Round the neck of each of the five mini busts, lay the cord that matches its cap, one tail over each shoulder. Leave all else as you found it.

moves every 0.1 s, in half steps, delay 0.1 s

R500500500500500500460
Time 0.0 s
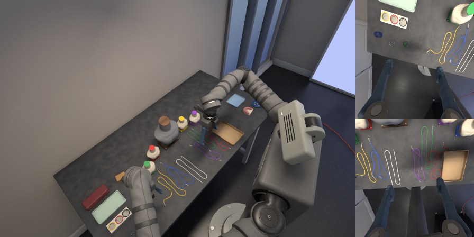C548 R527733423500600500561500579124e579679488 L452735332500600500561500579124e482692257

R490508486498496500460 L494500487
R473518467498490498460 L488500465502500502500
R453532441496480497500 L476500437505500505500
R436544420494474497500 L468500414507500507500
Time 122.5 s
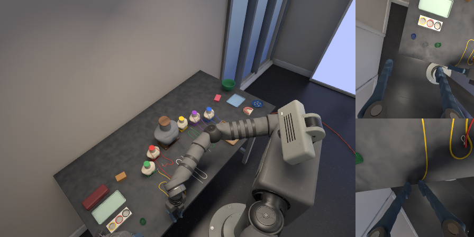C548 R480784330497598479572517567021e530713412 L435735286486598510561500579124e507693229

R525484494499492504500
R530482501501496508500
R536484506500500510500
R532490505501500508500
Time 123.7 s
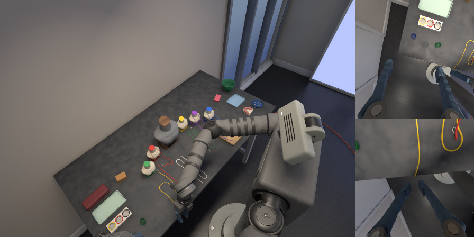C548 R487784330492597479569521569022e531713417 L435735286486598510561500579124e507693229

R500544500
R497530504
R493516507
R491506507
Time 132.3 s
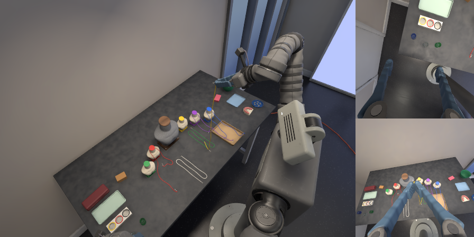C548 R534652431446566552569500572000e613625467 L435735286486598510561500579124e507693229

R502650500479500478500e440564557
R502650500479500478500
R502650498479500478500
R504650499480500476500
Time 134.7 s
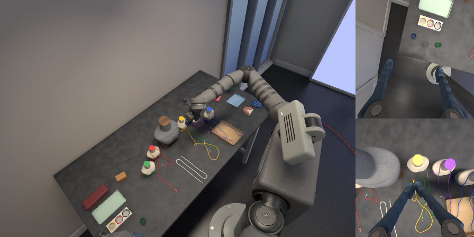C548 R492755470475593525569499572000e583682490 L435735286486598510561500579124e507693229

R412500579
R421506572
R435520564
R450532559
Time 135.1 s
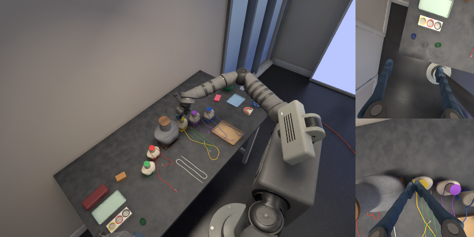C548 R479756482474593526569500572000e576684487 L435735286486598510561500579124e507693229

R476538557
R501534555
R526528551
R545520544
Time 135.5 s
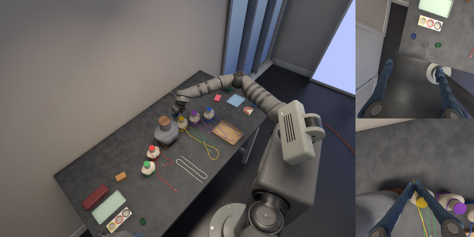C548 R477762490474593526569500572000e576688488 L435735286486598510561500579124e507693229

R560514530e562512531
R571508514
R575504490
R576500468
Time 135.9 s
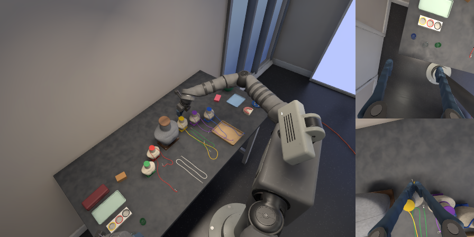C548 R487764495473593526569500572000e587690493 L435735286486598511561500579124e507693229

R578502446
R580504432498500498500
R585508419495500493500
R590510412490500488500
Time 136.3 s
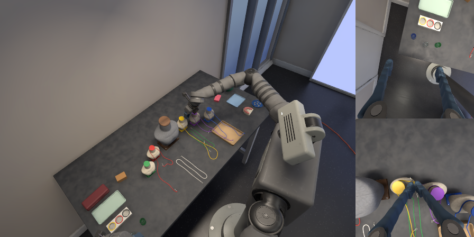C548 R499764486473593526569500572000e596689496 L435735286486598511561500579124e507693229

R590514410486500486500
R590516410483500483500
R588518411483500481500
R585518415483500481500
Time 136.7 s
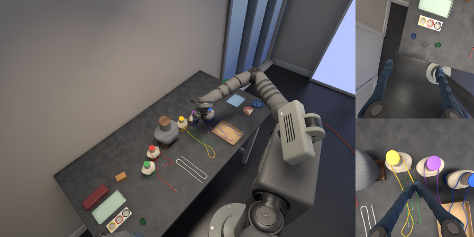C548 R514767472479596519569500572000e600689497 L435735286486598511561500579124e507693229

R581518418483500483500
R578518422485500483500
R576516423485500483500
R573516425485500483500
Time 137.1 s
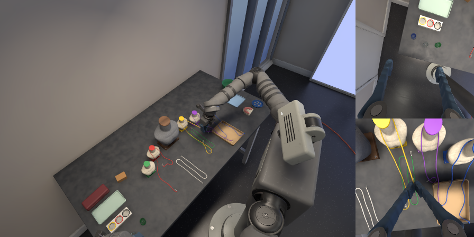C548 R528770457489599510569500572000e602690497 L435735286486598511561500579124e507693229

R571514429486500486500
R568514430486500486500
R566514434486500486500
R563514436486500486500
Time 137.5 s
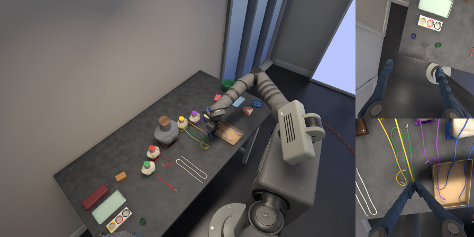C548 R538772447496600503569500572000e603692498 L435735286486598511561500579124e507693229

R561512439488500486500
R559512441488500488500
R556512442488500488500
R554512444488500488500
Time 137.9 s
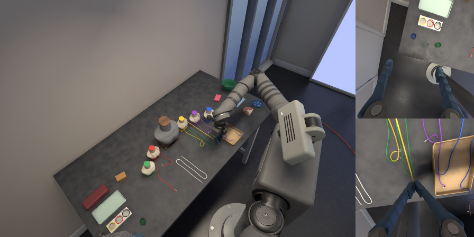C548 R548774437504600497569500572000e603694498 L435735286486598510561500579124e507693229

R549512449489500490500
R542516456489500490500
R520520479
R498524500
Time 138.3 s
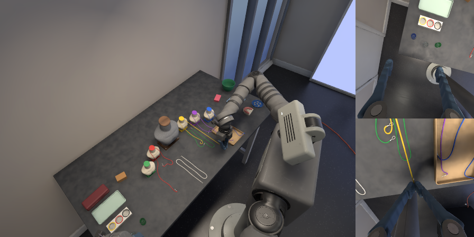C548 R556777428510599491569500572000e602697498 L435735286486598510561500579124e507693229

R490518511
hold
R497504504
R498502502502500500500
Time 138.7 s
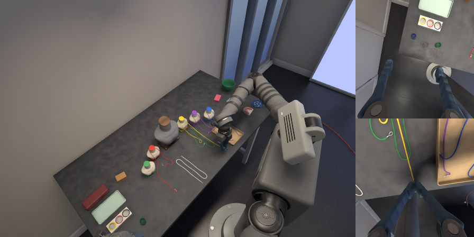C548 R555779429510599490569500572000e602698498 L435735286486598510561500579124e507693229

hold
hold
hold
hold
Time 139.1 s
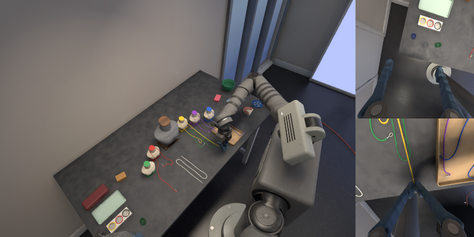C548 R555779430510599491569500572000e602698497 L435735286486598510561500579124e507693229

hold
hold
hold
hold
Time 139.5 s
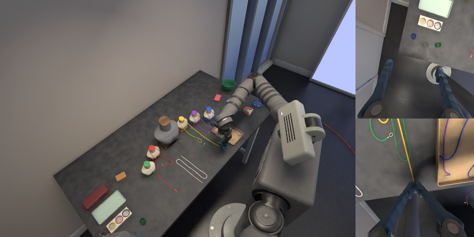C548 R555779430510599491569500572000e602698497 L435735286486598510561500579124e507693229

hold
hold
hold
hold
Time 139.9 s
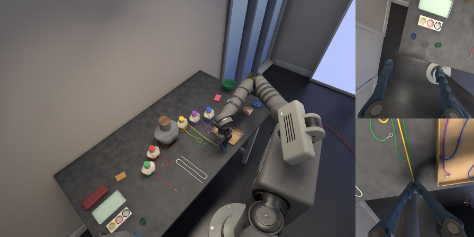C548 R555779430510599491569500572000e602698497 L435735286486598510561500579124e507693229

hold
R500500500500500500522
hold
hold
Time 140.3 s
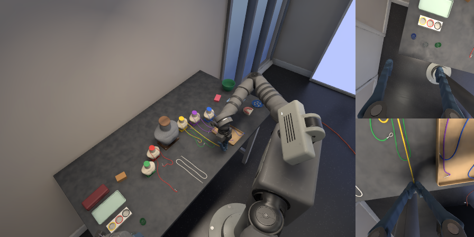C548 R555779430510599491569500572000e602698497 L435735286486598510561500579124e507693229

hold
hold
hold
hold
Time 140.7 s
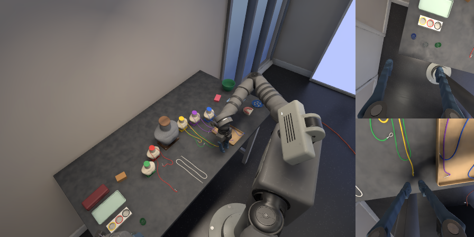C548 R555779430510599491569500572022e602698497 L435735286486598510561500579124e507693229

R500482500
R500456500
R500432500
R500420500
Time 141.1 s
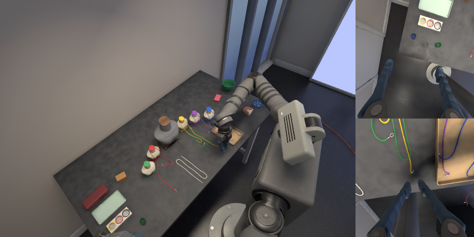C548 R555775430510599491569500572022e603695498 L435735286486598510561500579124e507693229

R500434500
hold
hold
R500496500
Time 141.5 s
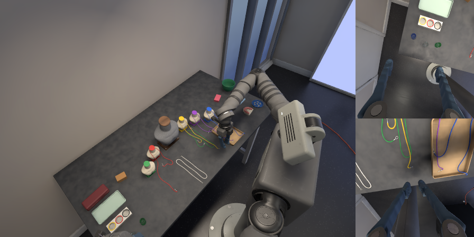C548 R555765430510599491569500572022e603691498 L435735286486598510561500579124e507693229

hold
hold
hold
hold
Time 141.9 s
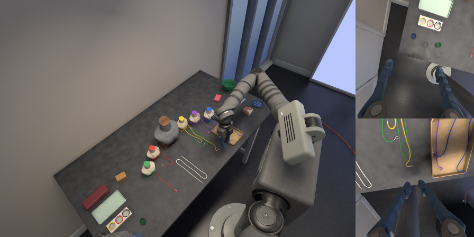C548 R555765430510599491569500572022e603691498 L435735286486598510561500579124e507693229

R479500503498490502500
R456500507496480501500
R429498511493468503500
R413498514493462503500
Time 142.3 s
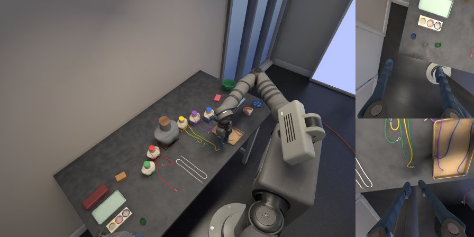C548 R549765430510599490563502578022e600691497 L435735286486598510561500579124e507693229

R402500516491456505500
R400502516491454505500
R404508516491454505500
R408516515493454507500
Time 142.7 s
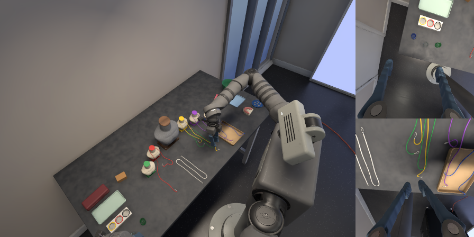C548 R535765433511599487544506589022e590689494 L435735286486598510561500579124e507693229

R410530515493458505500
R412544516495466505500
R425554514495474503500
R441554511497482504500
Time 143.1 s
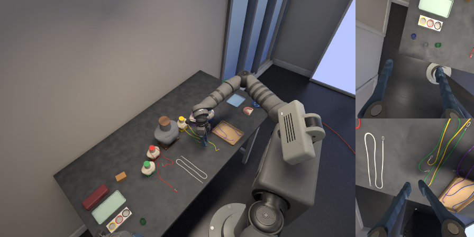C548 R519771436513598486521511597022e580691490 L435735286486598510561500579124e507693229

R464540506497488504500
hold
hold
hold
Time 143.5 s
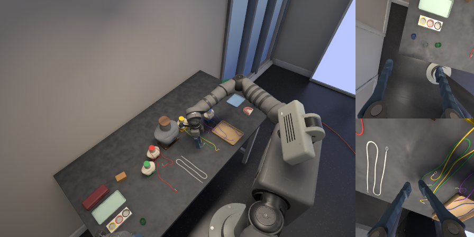C548 R515776436512598485516513598022e576694488 L435735286486598510561500579124e507693229

hold
R502500498502494500500
R503500496500486500500
R503500494500476500500
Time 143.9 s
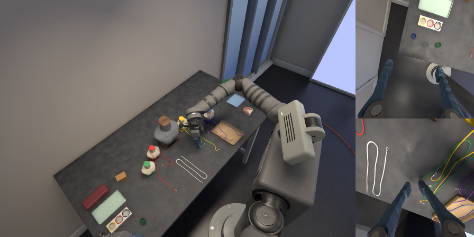C548 R515776436512598486513512598022e576694488 L435735286486598510561500579124e507693229

R504500490500470500500e480468487
R504502488500468500500e463404469
R503500496e462376459
R501498504e473400467
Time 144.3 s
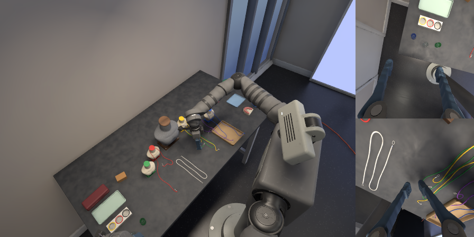C548 R515777434514598488497512599022e571683484 L435735286486598510561500579124e507693229

R501496508502498500500
R501498506
hold
hold
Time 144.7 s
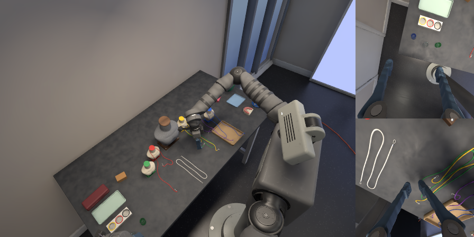C548 R516776435514598489496512599022e570676482 L435735286486598510561500579124e507693229

hold
R518512501
R534524504
R546536504
R544542503
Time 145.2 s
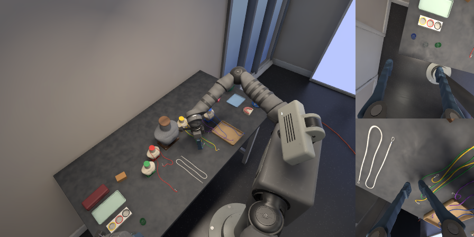C548 R519779436514598489496511599022e572677484 L435735286486598511561500579124e507693229

R532540503
R520534503
R508522501
R504512499
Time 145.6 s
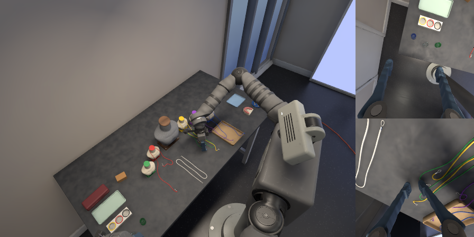C548 R523784436514598489496511599022e574680485 L435735286486598511561500579124e507693229

R508510491498506500500
R513510482498516498500
R523510469496528497500
R529508458495536495500
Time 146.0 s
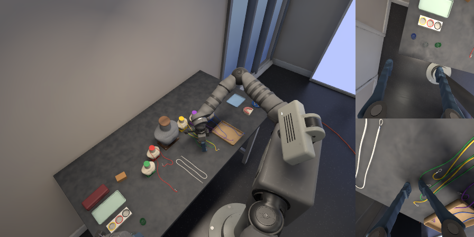C548 R524784435513599489500511599022e575680486 L435735286486598510561500579124e507693229

R535508451493544495500
R537508447491548494500
R539508446491550494500
R539510446491550494500
